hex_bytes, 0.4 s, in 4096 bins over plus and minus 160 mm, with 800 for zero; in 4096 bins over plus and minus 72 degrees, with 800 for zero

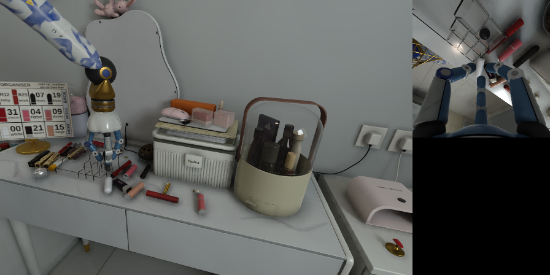R -273 333 572, -2 100 -2, 100 2 2, 22, tips 0 -19 147, 16 10 147, -16 10 147. Base. Camera 419, 3 39 92, 100 -9 0

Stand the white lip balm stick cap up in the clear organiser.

6838AB90E7DF817627B298007A98008488278007AC82D800800800800
